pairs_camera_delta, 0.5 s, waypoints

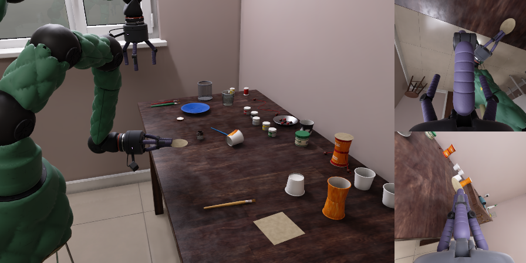R -97 38 1118, 100 0 -4, -2 -91 -42, 4. L -208 -232 1166, 2 91 42, 86 19 -47, 102. Camera 624, -3 -91 -42

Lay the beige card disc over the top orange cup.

R: position x=+178 y=+20 z=-103 rotation rx=+0.2 ry=+4.8 rz=+2.1 grip=-3 | L: position x=+1 y=+0 z=+0 rotation rx=+0.1 ry=+0.0 rz=+0.0
